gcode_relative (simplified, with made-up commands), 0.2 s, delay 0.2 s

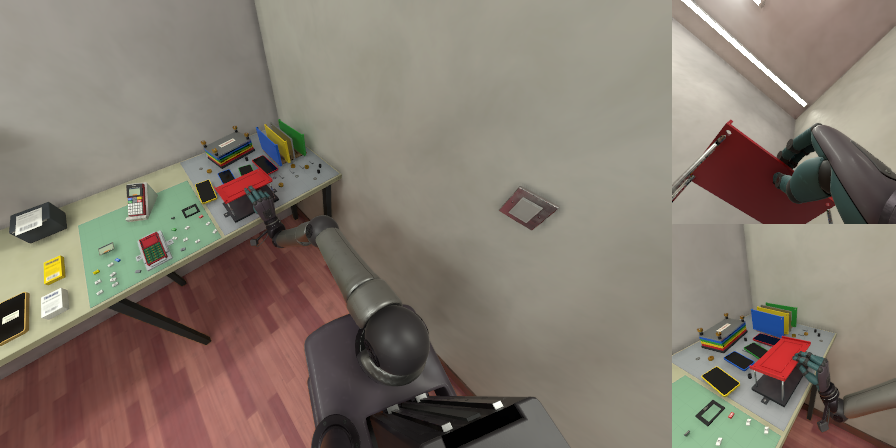R 733 283 964, 89 35 29, -28 -9 96, 0, tips 15 39 124, 23 55 125, 6 54 126, -10 43 56, -22 42 51. Base. Camera 15 134 1599, 58 -17 -80, -28 -96 0

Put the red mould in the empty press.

G91 G1 X-0.1 Y0.3 Z-4.9
